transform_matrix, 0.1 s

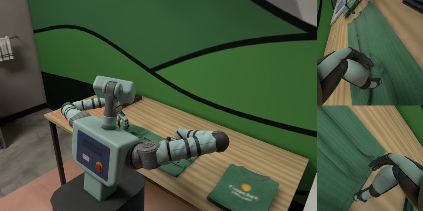R 439 -181 63, -27 0 -96, 96 0 -27, 70, tips 12 -2 104, 18 81 105, 3 80 105. L 432 314 83, -4 11 -99, -27 96 11, 32, tips 13 -18 104, 18 -61 105, 4 -65 105. Base. Camera -587 -801 1020, 70 55 -45, 63 -78 3
right matrix: -0.002 0.962 -0.271 0.439 1.000 0.002 -0.001 -0.181 -0.001 -0.271 -0.962 0.063; gripper: 0.070; thumb: 0.012 -0.002 0.104; index: 0.018 0.081 0.105; middle: 0.003 0.080 0.105
left matrix: -0.963 -0.268 -0.037 0.432 -0.271 0.956 0.109 0.314 0.006 0.115 -0.993 0.083; gripper: 0.032; thumb: 0.013 -0.018 0.104; index: 0.018 -0.061 0.105; middle: 0.004 -0.065 0.105
base: 0.000 0.000 0.000

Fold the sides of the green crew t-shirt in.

right matrix: -0.002 0.962 -0.272 0.439 1.000 0.002 -0.001 -0.181 -0.001 -0.272 -0.962 0.063; thumb: 0.013 -0.001 0.104; middle: 0.004 0.080 0.105
left matrix: -0.969 -0.246 -0.014 0.440 -0.246 0.968 0.053 0.300 0.000 0.055 -0.998 0.078; gripper: 0.040; thumb: 0.013 -0.012 0.105; index: 0.018 -0.065 0.105; middle: 0.004 -0.066 0.105
